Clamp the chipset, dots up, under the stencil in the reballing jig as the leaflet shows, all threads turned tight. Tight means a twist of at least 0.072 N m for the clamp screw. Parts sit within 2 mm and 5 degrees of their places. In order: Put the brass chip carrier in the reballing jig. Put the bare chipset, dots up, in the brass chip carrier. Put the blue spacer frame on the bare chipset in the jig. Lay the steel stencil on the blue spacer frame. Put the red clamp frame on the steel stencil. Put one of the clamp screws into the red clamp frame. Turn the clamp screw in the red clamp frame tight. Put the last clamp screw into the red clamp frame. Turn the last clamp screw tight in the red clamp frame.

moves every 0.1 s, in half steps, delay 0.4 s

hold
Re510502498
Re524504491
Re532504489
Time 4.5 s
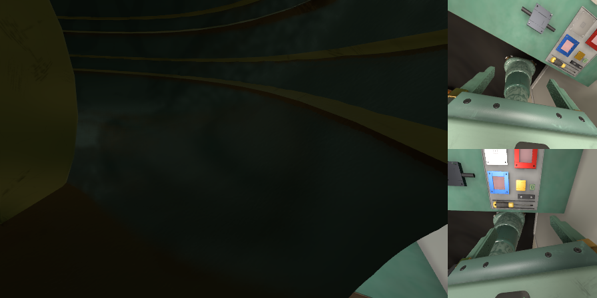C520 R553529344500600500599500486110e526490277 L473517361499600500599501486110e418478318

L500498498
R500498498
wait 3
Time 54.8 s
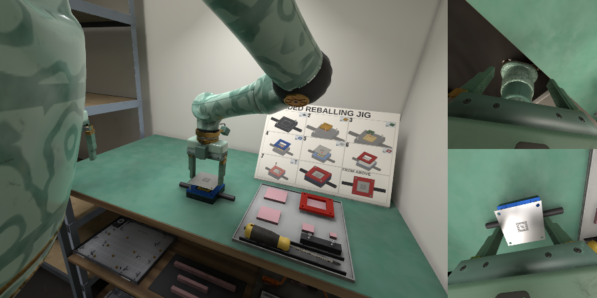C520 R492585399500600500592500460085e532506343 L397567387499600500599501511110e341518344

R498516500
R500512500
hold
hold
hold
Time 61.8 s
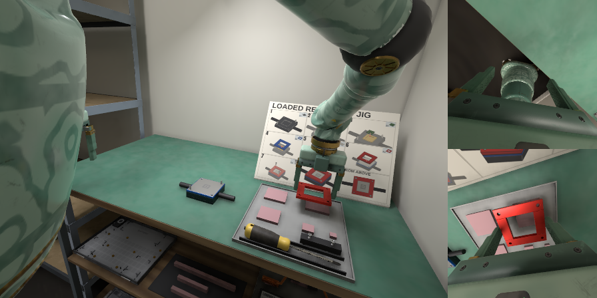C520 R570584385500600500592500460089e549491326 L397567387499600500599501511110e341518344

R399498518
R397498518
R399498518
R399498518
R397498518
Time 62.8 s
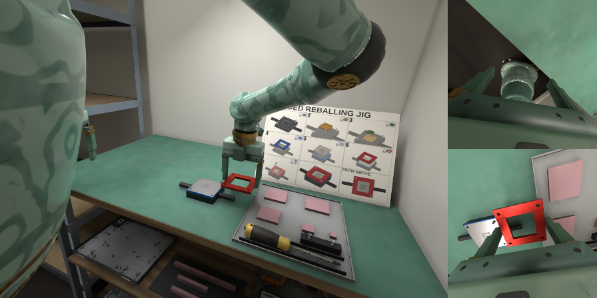C520 R515583395500600500592500460089e542498335 L397567387499600500599501511110e341518344

R466502505
R486500501
hold
hold
hold
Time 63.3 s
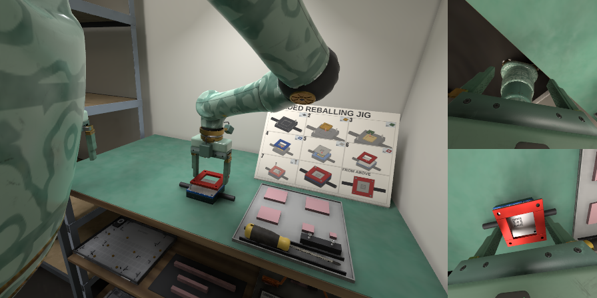C520 R494584398500600500592500460089e533505343 L397567387499600500599501511110e341518344

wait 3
R502502502
R502506502
R500508502
R498508500
R498512498
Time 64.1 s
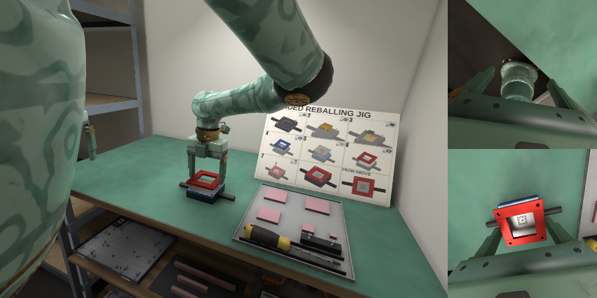C520 R492584398500600500592500460089e532505343 L397567387499600500599501511110e341518344

R500516498
R500516500
R500512500
hold
hold
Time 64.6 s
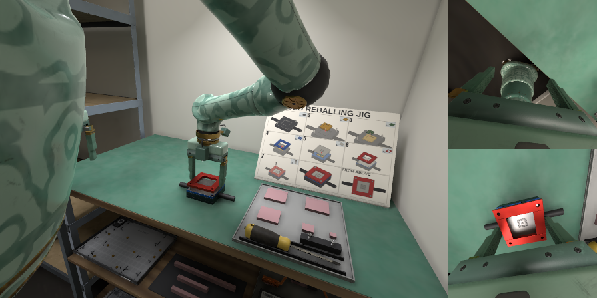C520 R492587399500600500592500460089e531507343 L397567387499600500599501511110e341518344

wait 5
R502502500500500500510
R500502500500500500509
hold
hold
R500494498
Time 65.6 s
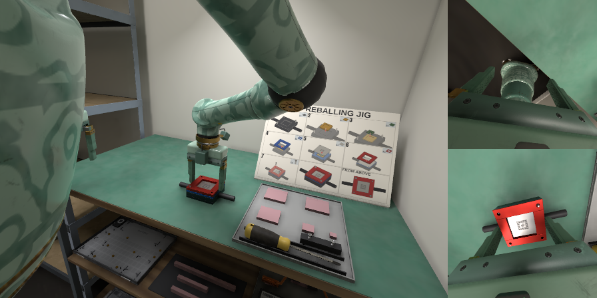C520 R492589399500600500592500460089e530508343 L397567387499600500599501511110e341518344

R500484498
R508478494500492500500
R519476485500478500500
R533482473500460500500
R546490462500442500500
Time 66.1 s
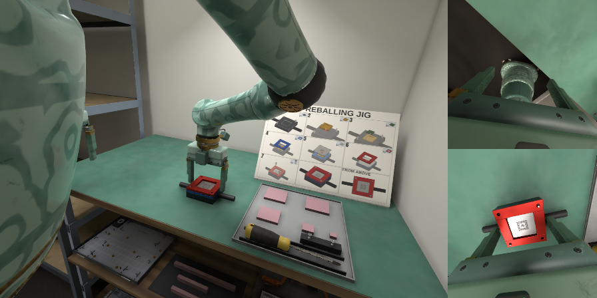C520 R492589399500600500592500460098e530508343 L397567387499600500599501511110e341518344

R560498451500430500500
R572500443500426500500
R577500437500426500500
R577498437500426500500
R576498439500426500500
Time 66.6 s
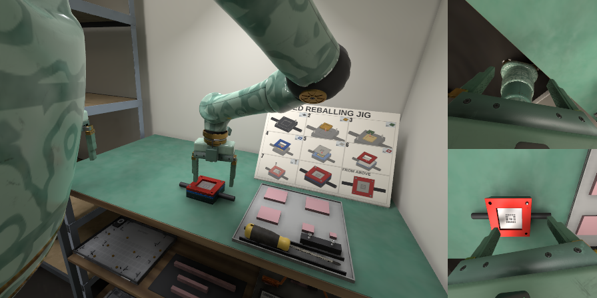C520 R497585395500600500598500482098e537503338 L397567387499600500599501511110e341518344

R577500437500426500500
R577500437500424500500
R577500437500424500500
R575500437500426500500
R577500437500426500500
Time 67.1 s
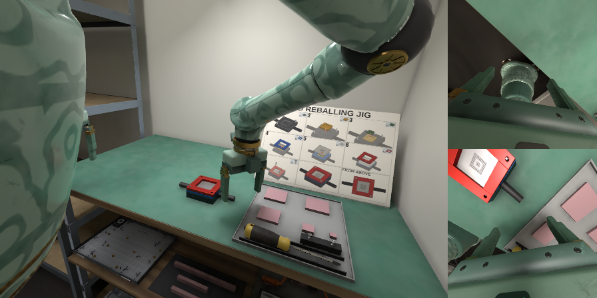C520 R520585377500600500583500555098e550490325 L397567387499600500599501511110e341518343

R574498441500426500500
R566498447498426500500
R552500458500436500500
R539502466500452500500
R523502479500470500500
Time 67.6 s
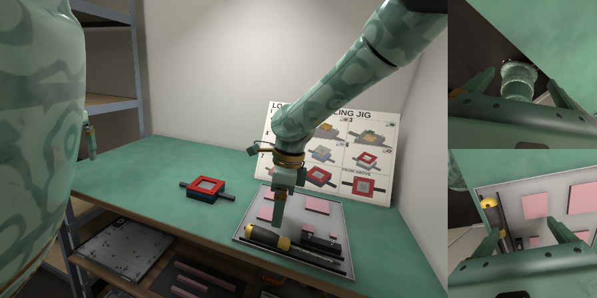C520 R541585360500600501527499596098e556475315 L397567387499600500599501511110e341518343

R510502492500486500500
R502500498
hold
hold
hold
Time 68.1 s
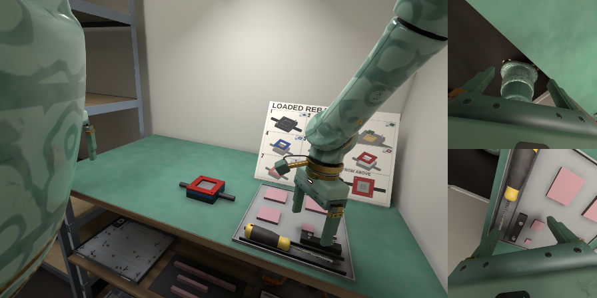C520 R554585350500600500478500597098e557468312 L397567387499600500599501511110e341518343

hold
hold
R500500500500500500460
R500500500500500500460
R500498500500500500460
R500498498500500500462
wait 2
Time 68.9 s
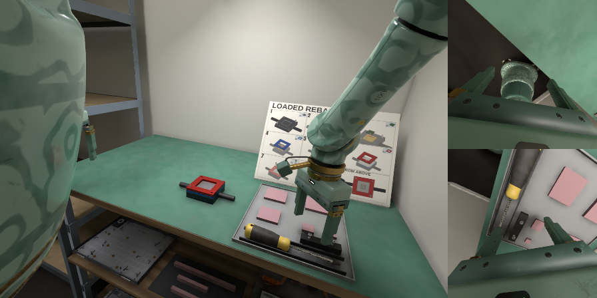C520 R555585350500600500474500597071e557468312 L397567387499600500599501511110e341518344

R500502500
R504506500
R504512500
R502518500
R500520498
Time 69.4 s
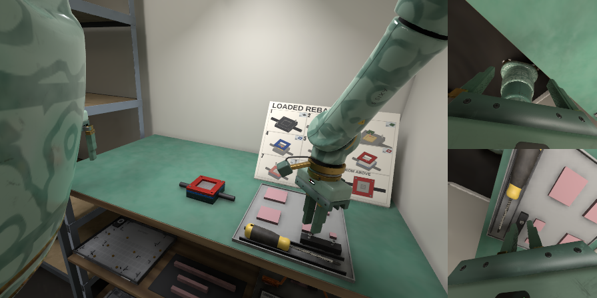C520 R555585350500600500474500597020e557468312 L397567387499600500599501511110e341518344

R500518498
R500512500
hold
R500500500
hold
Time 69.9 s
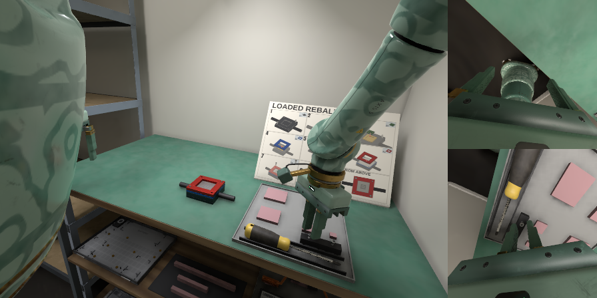C520 R555589350500600500474500597020e557472313 L397567387499600500599501511110e341518344

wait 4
R500498500500500500480
hold
hold
hold
R500494500
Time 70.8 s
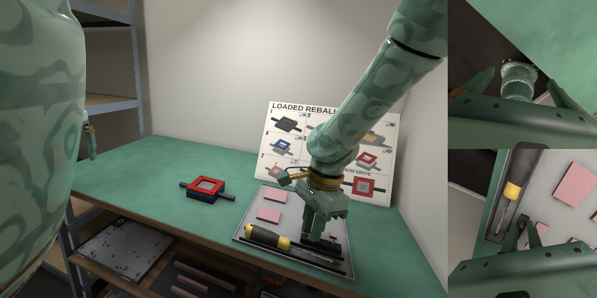C520 R555591350500600500474500597020e556473313 L397567387499600500599501511110e341518344

R500484500
R500470500
R498458500
R492458504500492500500
R479466513500476500500
R463478522500456502500
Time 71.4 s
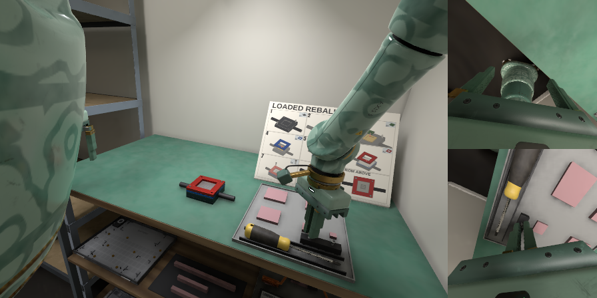C520 R555589350500600500474500597008e557472313 L397567387499600500599501511110e341518344

R449490532500438502500
R434498543500428500500
R422500551500424500500
R416500556502422500500
R416498556502422500500
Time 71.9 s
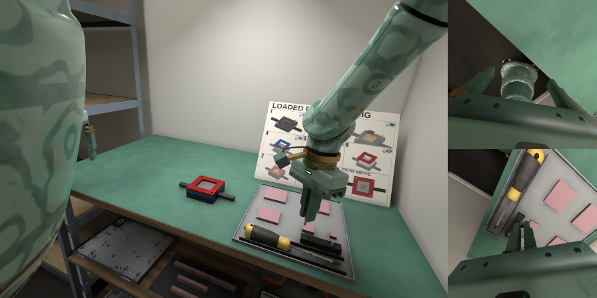C520 R551580352500600500457500590008e557465312 L397567387499600500599501511110e341518344

R416498556502422500500e483556535
R416500556500424500500
R416498556500424500500
R416500554502422502500
R420500551502422502500
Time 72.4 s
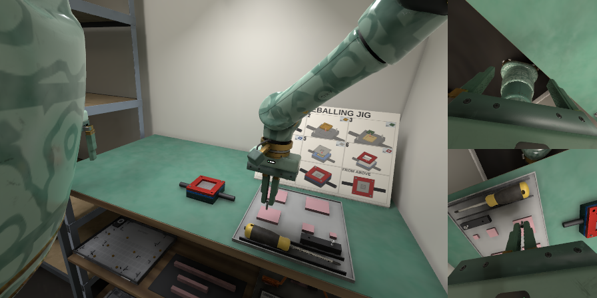C520 R530580366500600500408500539008e555478317 L397567387499600500599501511110e341518344

R428498545502426500500
R441500536502434500500
R457504526500450500500
R473504515500470500500
R488500506500486500500
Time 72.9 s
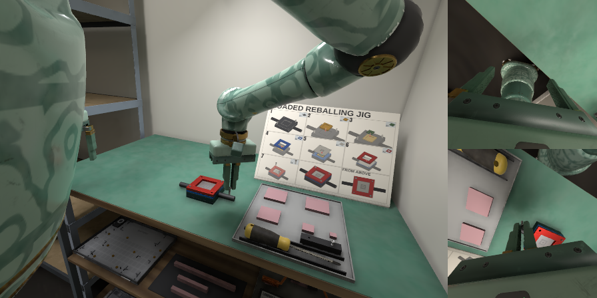C520 R507580381500600500406499466008e547493329 L397567387499600500599501511110e341518344

R498500500
hold
hold
hold
hold
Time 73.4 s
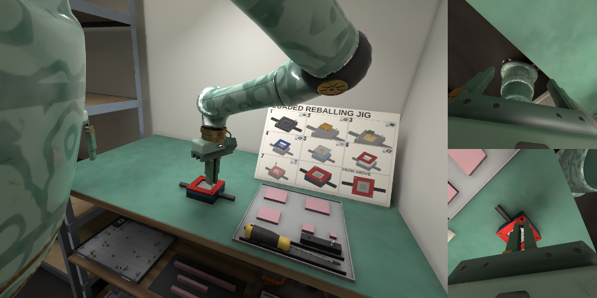C520 R496580387500600500427500432008e541500336 L397567387499600500599501511110e341518343

hold
R500500498500492500500
R500502498500484500500
R500504500500480500500
R500506500500482500500
R500510498502490500500
R500514498
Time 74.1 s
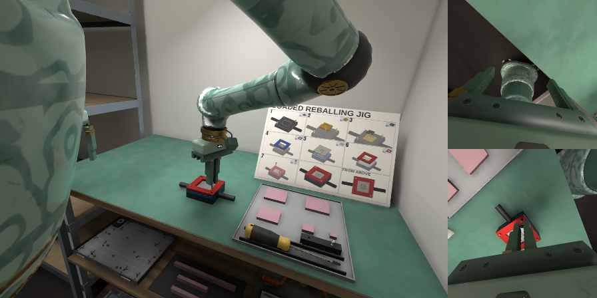C520 R497581387500600500430500429008e541500336 L397567387499600500599501511110e341518344

R500514500
R498512500
hold
hold
hold
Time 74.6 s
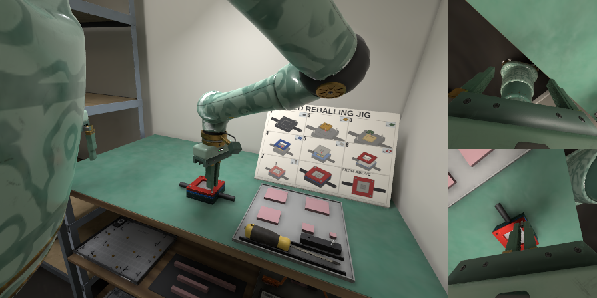C520 R497583387500600500438500422008e540501336 L397567387499600500599501511110e341518344

hold
R502504498
R502500498
R502502500
hold
R500502502
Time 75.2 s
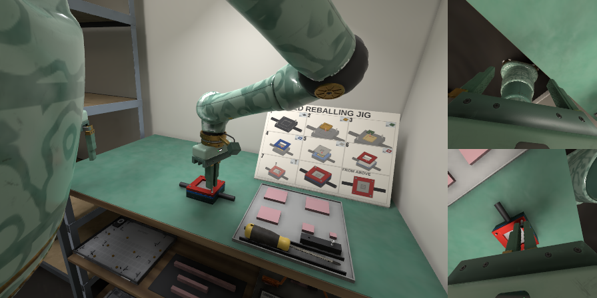C520 R496583387500600501438501422008e540501336 L397567387499600500599501511110e341518343

R498502500
hold
R498502498
R498502496
hold
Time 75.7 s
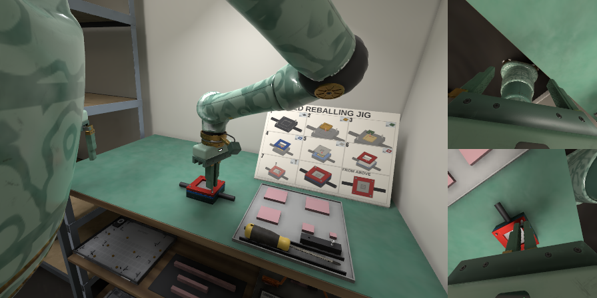C520 R497583387500600500437500422008e540501336 L397567387499600500599501511110e341518344

R500502496
R502502496
hold
R504502498
hold
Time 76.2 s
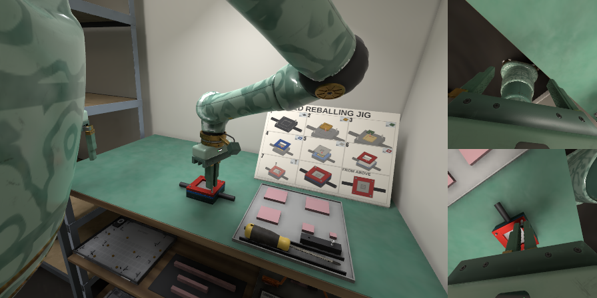C520 R496583387500600501438501422008e540501336 L397567387499600500599501511110e341518344

R504502500
hold
R502502502
R500502504
R500502504500500500500
R500504500
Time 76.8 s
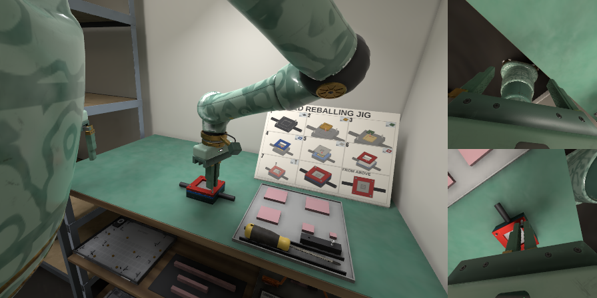C520 R497583387500600500437500422008e540501336 L397567387499600500599501511110e341518343

R500504498
hold
R500506498
hold
hold
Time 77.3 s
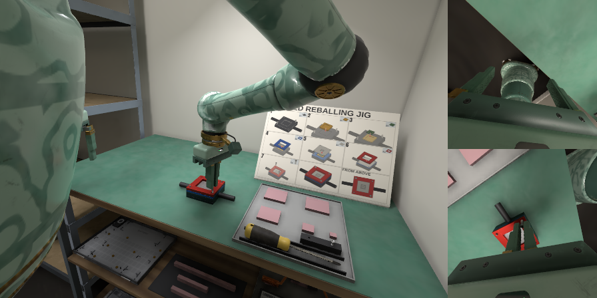C520 R497583387500600500438500422008e540501336 L397567387499600500599501511110e341518343

R500502498
R500496498
R500490498
R500484500
R500488500
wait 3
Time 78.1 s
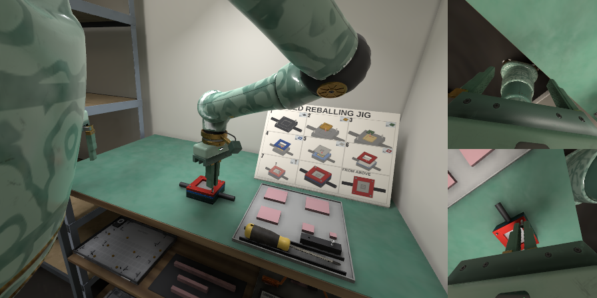C520 R497582387500600500438500422008e540500336 L397567387499600500599501511110e341518344

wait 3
R496502502
R494506502
R496508502
R498506500
R500506498
R502506498
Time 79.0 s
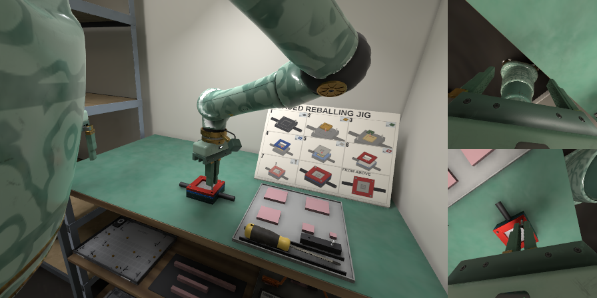C520 R496582387500600500437500422008e540500336 L397567387499600500599501511110e341518344

R500506498
R500506498
hold
hold
hold
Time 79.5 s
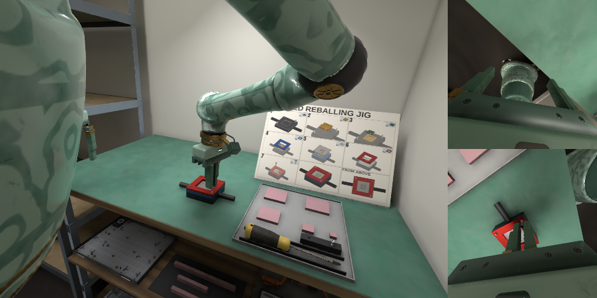C520 R496584387500600500437500422008e540501336 L397567387499600500599501511110e341518344

R500502500
R500506500
R500508500
R500508498
hold
hold
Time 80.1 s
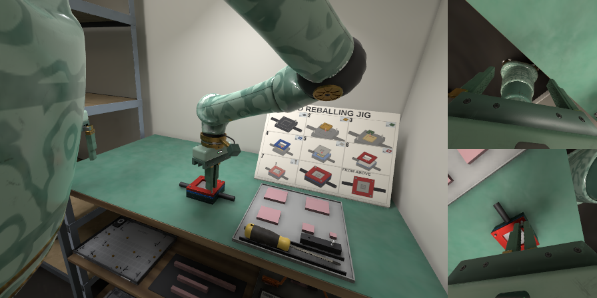C520 R496585387500600500437500422008e539502336 L397567387499600500599501511110e341518344

hold
R500502500
R500506500
R500508500
R500506498
hold
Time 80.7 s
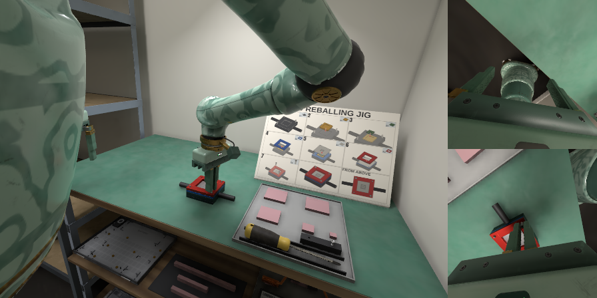C520 R496586387500600500438500422008e539502336 L397567387499600500599501511110e341518344

hold
R500504500498548500500
R502504500498598500500
R502502500498616500500
R502502498500618498500
R504502498500618498500
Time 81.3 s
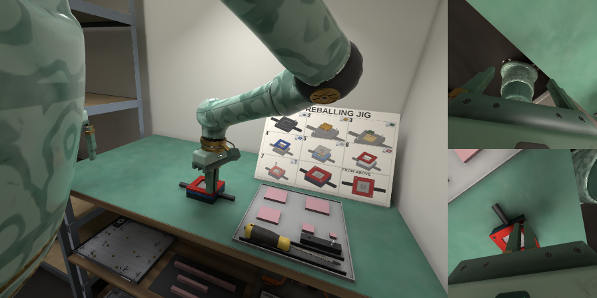C520 R496587387500600500437500422008e539503336 L397567387499600500599501511110e341518343

R504502498498616500500
R504502498498618500500
R504502498498618498500
R502502496498618498500
R502502496498618498500
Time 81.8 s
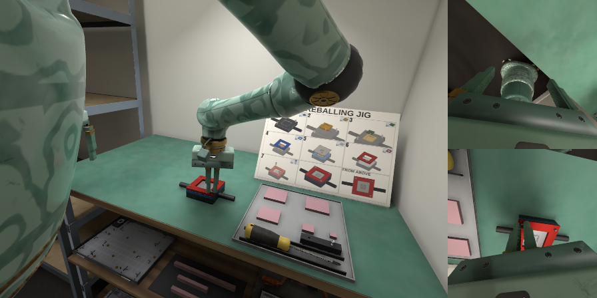C520 R497587387500600500401500512008e538504335 L397567387499600500599501511110e341518343

R502502496498620498500
R502502496498618498500
R502502496498616498500
R502502496498618500500
R500502496500618500500
